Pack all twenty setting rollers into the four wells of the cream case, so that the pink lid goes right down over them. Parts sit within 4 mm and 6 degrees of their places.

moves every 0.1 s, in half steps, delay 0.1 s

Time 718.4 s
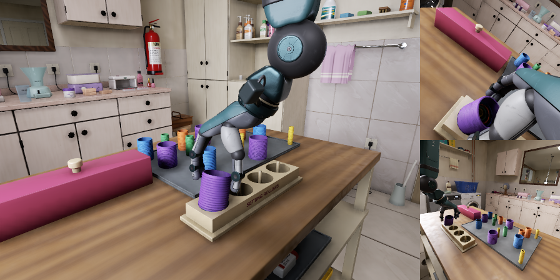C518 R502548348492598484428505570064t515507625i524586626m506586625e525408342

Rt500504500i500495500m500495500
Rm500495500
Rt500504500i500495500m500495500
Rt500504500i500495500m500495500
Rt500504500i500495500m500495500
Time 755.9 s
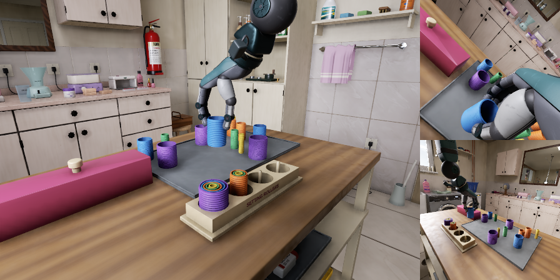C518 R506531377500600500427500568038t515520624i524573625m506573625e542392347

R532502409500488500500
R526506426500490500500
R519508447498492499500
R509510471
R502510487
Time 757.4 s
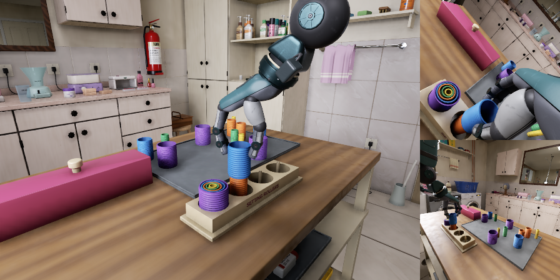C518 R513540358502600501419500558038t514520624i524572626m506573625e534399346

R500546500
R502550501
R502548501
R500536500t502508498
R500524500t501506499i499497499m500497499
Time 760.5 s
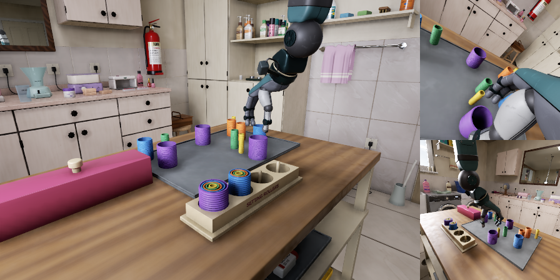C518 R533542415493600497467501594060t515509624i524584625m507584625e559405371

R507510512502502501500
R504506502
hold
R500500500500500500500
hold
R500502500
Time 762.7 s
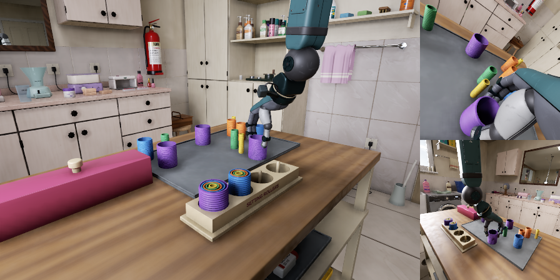C518 R534554417492600498468500595047t515516624i524578625m507578625e558415376

R500478500i500495500
R500458500
R499440497
R496426485500498500500
R489424468500494500500
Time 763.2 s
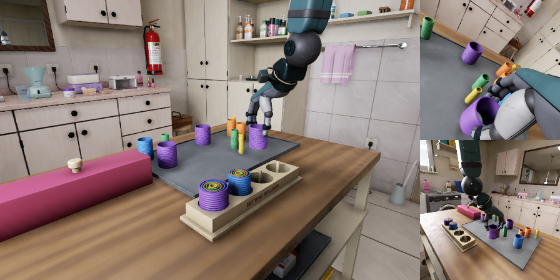C518 R534544416492600498468500595047t515516624i524577625m507577625e559408373

R480436444500490500500
R474452425498486499500
R467472411498484499500
R462488402498480499500
R459496394500478500500
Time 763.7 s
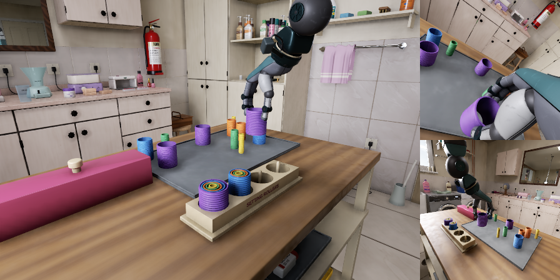C518 R527531397493600497456500590047t515516624i524577625m507577625e556392359

R459498394500476500500
R460500393499476502500
R459502394497474501500
R460502399498474499500
R462502409500474500500
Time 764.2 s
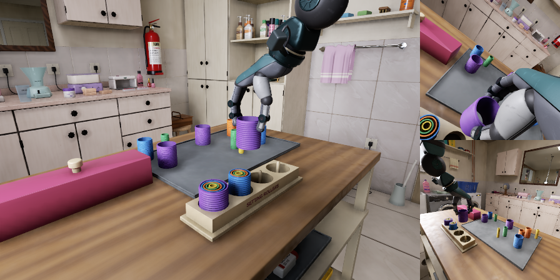C518 R518531370494600495437500578047t515516624i524577625m507577625e546390349

R471506426499480502500
R477508445499486502500
R486510469497492501500
R493508486
R497506496
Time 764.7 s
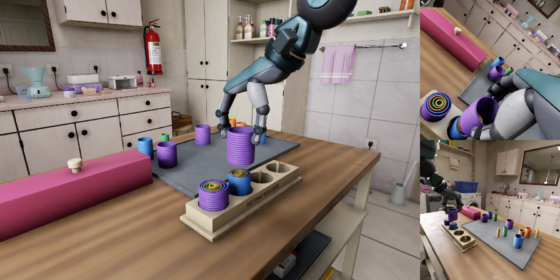C518 R514533358494600494429500570047t515516624i524577625m507577625e539392344

hold
hold
hold
R500508500t501508499
R500518500500498500500
R498524499
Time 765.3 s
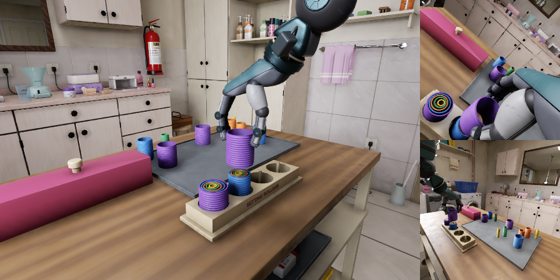C518 R514534358494600494429500570047t515516624i524577625m507577625e538394345

R498528499
R500526500
R500526500
R500534500
R500546500
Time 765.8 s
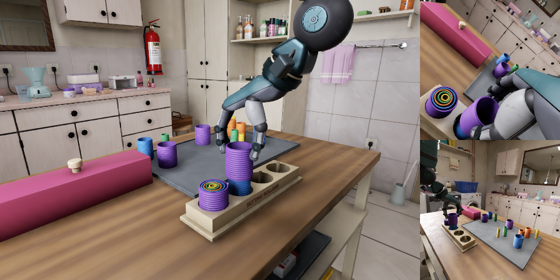C518 R513541358494600494428500570047t515516624i524577625m507577625e534402348

R499552502
R499550502
R500538500
R502524501t501506500i499497500m500497500
R503512499t500502500i500499500m500499500
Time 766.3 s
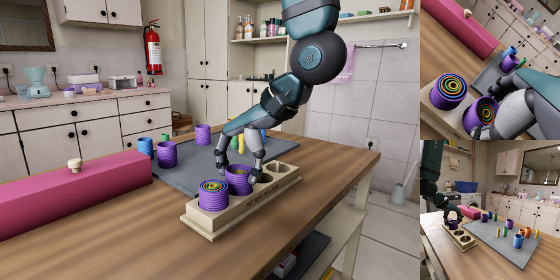C518 R513552358494600494428500570047t515516624i524577625m507577625e529413352

R500504500t500499500i500501500m500501500
Rt500497500i500503500m500503500
Rt500495500i500505500m500505500
Rt500494500i500506500m500506500
Rt500496500
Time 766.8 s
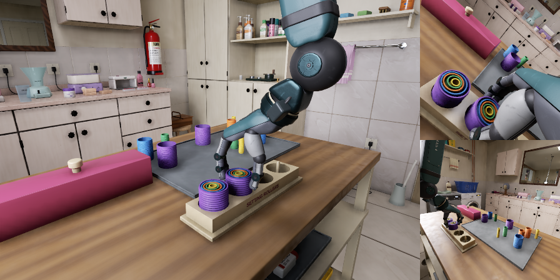C518 R513553358494600494428500570055t515512625i524582626m507581625e529414352

hold
hold
hold
R500488500
R502474501t500506500i500494500m500494500
R501454503500500500500t500512500i500488500m500488500
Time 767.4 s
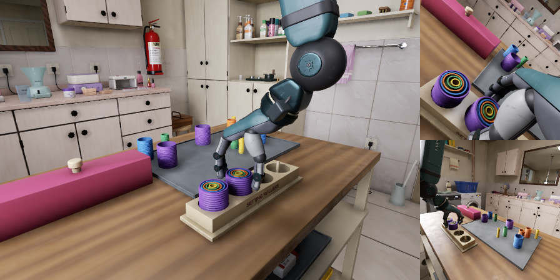C518 R513553358494600494428500570061t515509625i524585626m507585625e529413352

R504444511500502500500t500512500i500488500m500488500
R505450540500510500500t500511500i500488500m500488500
R511466570500518500500t500509500i500494500m500495500
R513482593498522499500t500503500i500495500m500495500
R517492603500522500500i500498500m500499500
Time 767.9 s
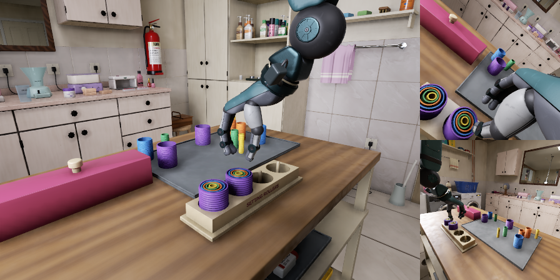C518 R514541366494600495433500574030t515524625i524569626m507569625e537401352

R518498606500522500500t500504499i499496499m500496499
R520500607500522500500t500501500i500499500m500499500
R521500610500520500500t500502500
R521500610502518501500i500501500
R521500610502518501500
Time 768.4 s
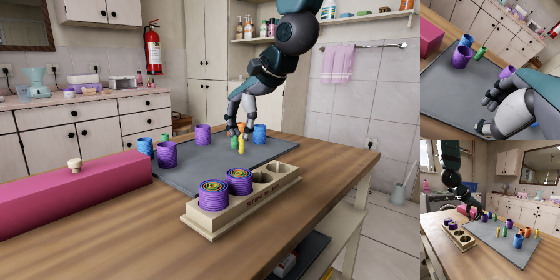C518 R518540395493600495450501587024t515527625i524566626m507566625e549402363

R520498607500516500500
R519500604500514500500
R518504597502512501500
R517510577502510501500
R513516553502506501500
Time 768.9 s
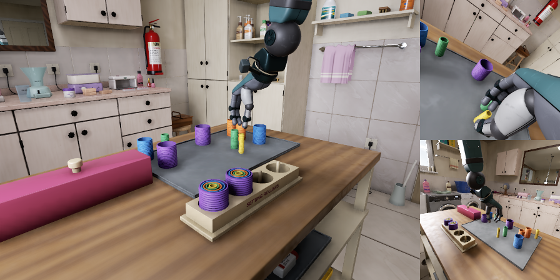C518 R522541421492600497462500593024t515527625i524566625m507566625e556407370

R509516528500504500500
R504510511
hold
R502502501
hold
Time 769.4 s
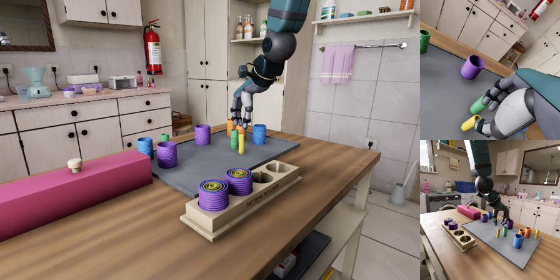C518 R523544426492600497465500594024t515527625i524566625m507566625e556410372

hold
R500508500
R501518498
R501528498
R500532500
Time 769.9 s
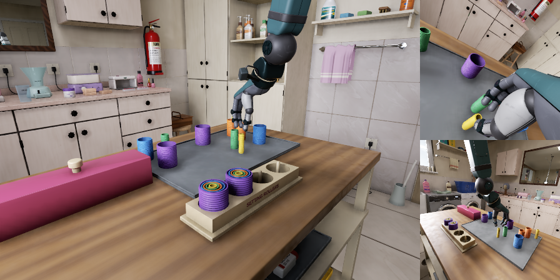C518 R523546426492600497465500594024t515527625i524566625m507566625e556413373

R500534500
R500530500t500506500i500496500m500495500
R500520500
R500512500t500505500i500496500m500495500
Rt500505500i500495500m500494500
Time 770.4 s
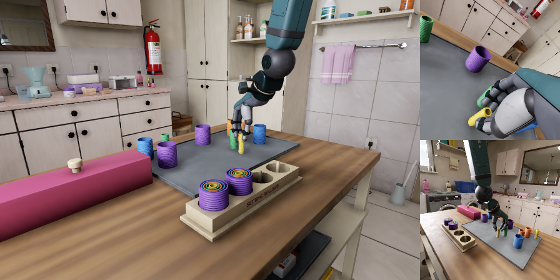C518 R523553426492600497465500594017t516531625i524563625m507563625e555418375

Rt500505500m500495500
Rt499505500i500495500m500494500
Rt500503499i500499500m500498499
Rt500507497i499498499m499497498
Rt501510496i499497498m499496497
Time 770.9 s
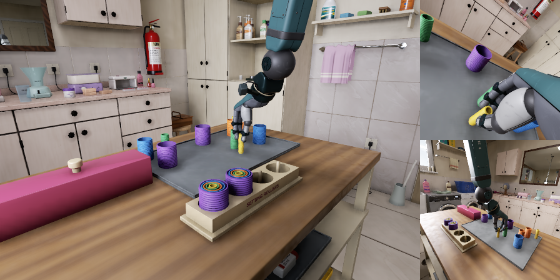C518 R523554426492600497465500594010t516534625i524559626m507558626e555419375

hold
R500496500t500508498i499496499
R500488500
R501470498
R502448496
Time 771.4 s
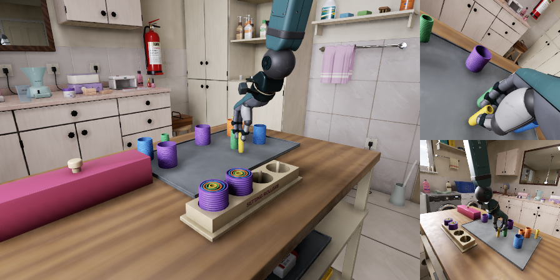C518 R523553426492600497465500594008t516536624i523559625m506558625e555418375

R502432487500498500500t499507498m500496499
R501426465500496500500t499505498i500497499m500497499
R502434441500494500500t499506498
R502452417500492500500t499507498m500496498
R503470400500490500500i499497499
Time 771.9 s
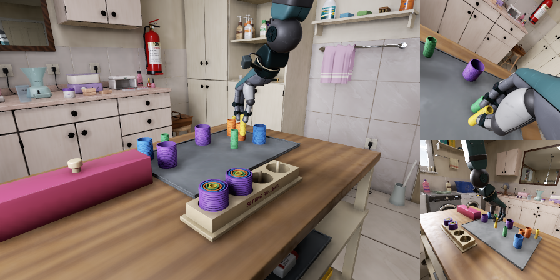C518 R524535418492600498462499593008t516535624i524559625m506558626e557399366

R503486391498488499500t500508498
R501496385498486499500
R502502384498486499500
R501502385498484499500i500496499
R501506390498484499500
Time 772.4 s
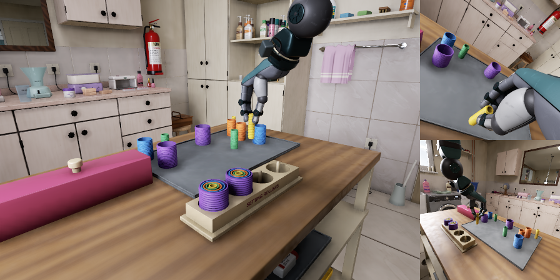C518 R526533389493600497452500588008t516536624i524559625m506558625e552393358

R502510403500484500500
R499518428500488500500
R497522454498492499500
R498520477
R497512492
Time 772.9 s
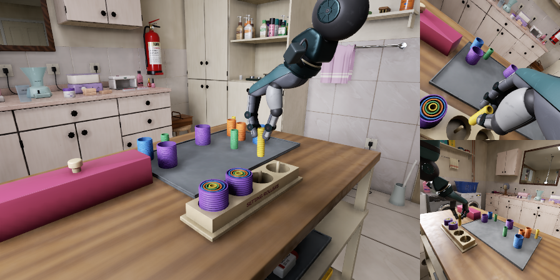C518 R526536371494600496442500582007t516536624i524558625m506558625e546396356

hold
hold
R500500500
hold
R501504498502500501500
R501512498504498502500
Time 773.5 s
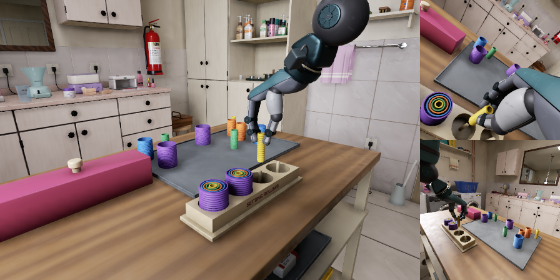C518 R526538370493600496442500582007t516536624i524558625m506558625e545397356

R502522496505496503500
R503528499506496501500
R503530499505496503500
R500528500504498502500
R500530500
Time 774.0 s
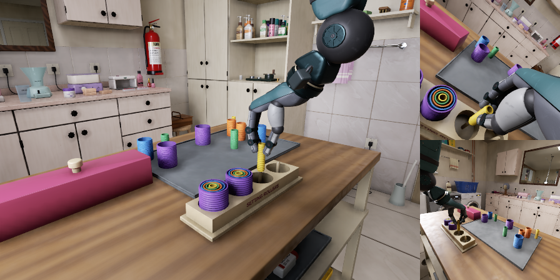C518 R527543370492600500440495580007t516536624i524558625m506558625e542404359

R500540500
R500544500
R500536500
R500522500t500505499i499498499m500497499
Rt500501500i500499500m500499500
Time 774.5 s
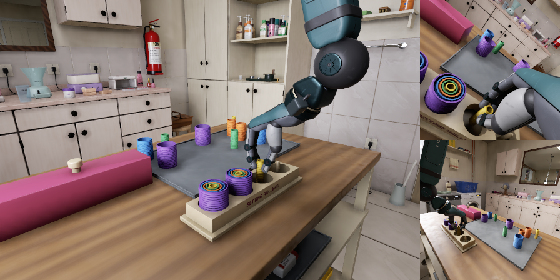C518 R526553370492600500440495580008t516535624i524558625m506558625e539416363

R500504500t500498500i500502500m500502500
Rt500496500i500504500m500504500
Rt500492500i500508500m500508500
Ri500507500m500508500
Rt500496500i500504500m500505500
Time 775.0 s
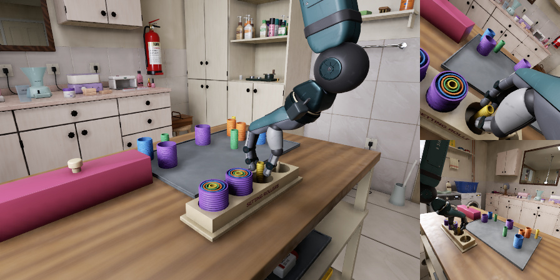C518 R526554370492600500440495580020t515529625i524564625m506564626e538416363

Rm500501500
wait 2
R502488501
R502474501t500496500i500504500m500505500
R501454503
R498444508500502500500
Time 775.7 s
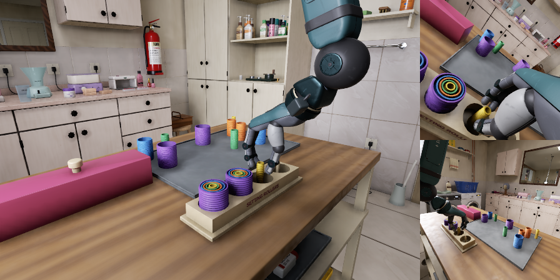C518 R527550370492600500440495580029t515525625i524569625m506569626e540411362

R495448538500506500500m500501500
R492464567499508497500
R490482591500510496500
R489492601500510496500
R490496608500510496500
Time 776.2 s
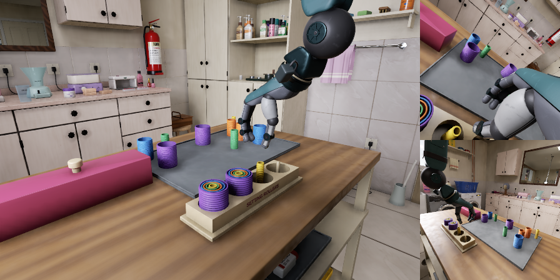C518 R525541384494600500445496584033t515523625i524571625m506571626e548401362

R490498608500510496500
R491500607501508498500
R491500607501508498500
R491498607502506496500
R491498607500506496500
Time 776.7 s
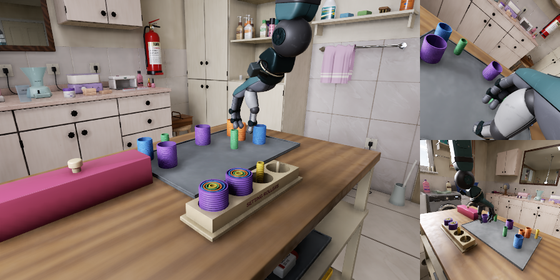C518 R522541412497600500452499588033t515523625i524571625m506571626e554405368

R493500603
R492504596501504498500
R495510575501502498500
R497516552501502498500
R500514529
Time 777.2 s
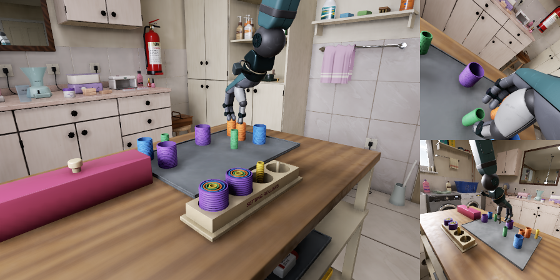C518 R519542434500600499454500589033t515523625i524571625m506571626e555411372

R502510510
R502506501
hold
hold
hold
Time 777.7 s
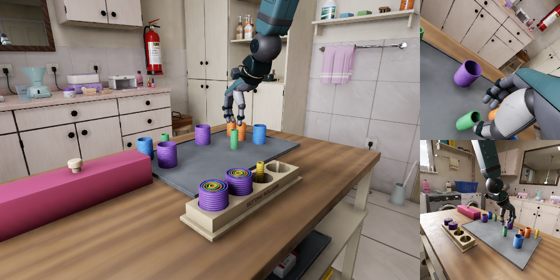C518 R519544437500600500455500589033t515523625i524571625m506571626e555415374

R498508499
R498518499
R498528499
R500532500
R501534498
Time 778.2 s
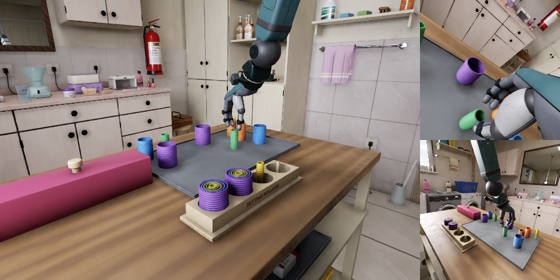C518 R519548437500600500455500589033t515523625i524571625m506571626e555418375

R500530500t500506500i500495500m500495500
R500520500
R500512500t500506500i500495500m500494500
Rt500505500i500495500m500494500
Rt500505500i500495500m500494500
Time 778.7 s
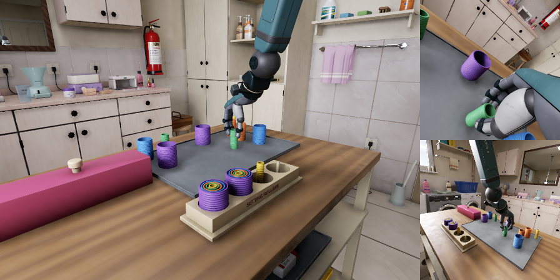C518 R519554437500600500455500589020t516529625i524565625m506565626e554423377

Rt500500499i499495500m500499500
Rt500505498i499499499m500498498
Rt500510497i499498499m500497498
Rt500510498
R500498500t500507498
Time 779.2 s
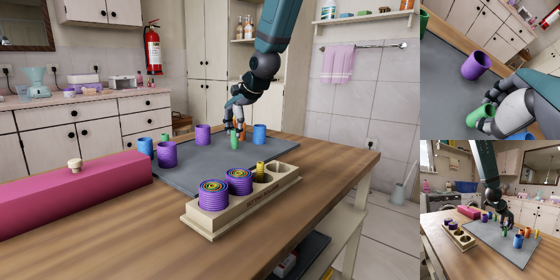C518 R519554437500600500455500589018t515531624i524564626m506564625e554423377

R500488500t500506499
R500476500
R501454498
R500434496
R501422479500498500500t501507498
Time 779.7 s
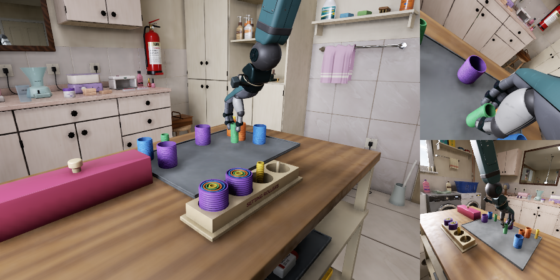C518 R519547437500600500455500589018t515530625i524564626m506564625e555419375

R504424460500496500500i499496499
R505440434500494500500t501508498m500496499
R507458410498494499500
R509478393498492499500
R509490387498490499500
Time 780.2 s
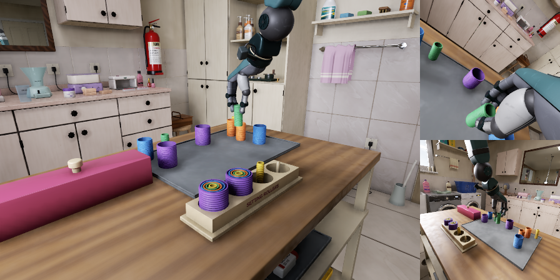C518 R521531422500600501451499587018t516531624i524564626m506564626e556401367

R509498384500488500500
R509500384498488499500
R509502383498486499500
R509502384498486499500
R507502388500486500500
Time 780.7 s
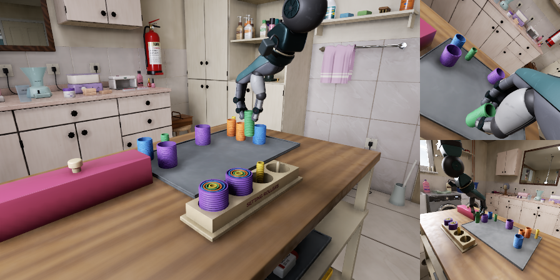C518 R524531389500600501441499581018t516531624i524564626m506564626e553391356

R505502396498486499500
R505506416498486499500
R502508439500490500500
R501510465
R498508486498498499500
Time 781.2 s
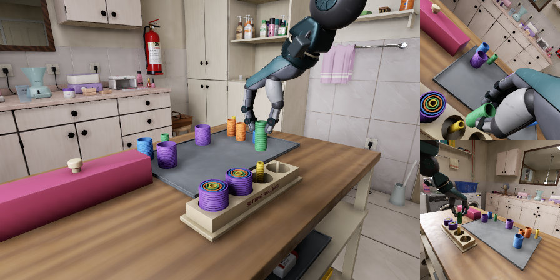C518 R526532371500600501433499574018t516531624i524564626m506564626e548391352

R498506495
hold
hold
hold
R500510500501500503500
R503518499503502504500
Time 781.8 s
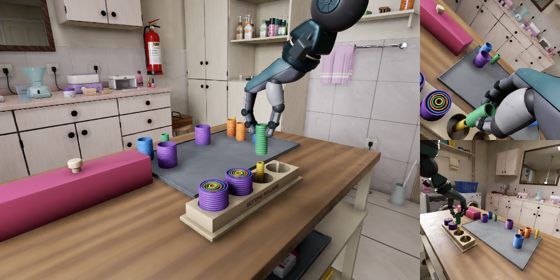C518 R526533370500600500433500574018t516531624i524564626m506564626e547393353

R503526499503502504500
R502528501503502504500
R502528501
R502526501
R500534500t499507498i500496499
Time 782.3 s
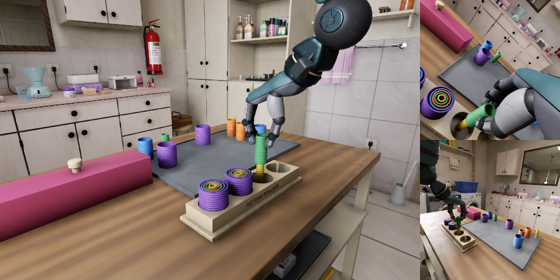C518 R526539370498600502434497575018t516531624i524564626m506564626e543399356

R501546498
R500552500
R500548500
R500536500
R500524500t501506499i499497499
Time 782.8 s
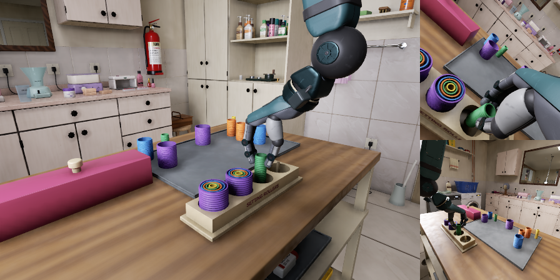C518 R526551370498600502434497575018t515530624i524563625m506564626e539413362

R500512500t500502500i500499500m500499500
Rt500499500i500501500m500501500
R500502500t500497500i500504500m500504500
Rt500495500i500505500m500505500
Rt500493500i500507500m500507500
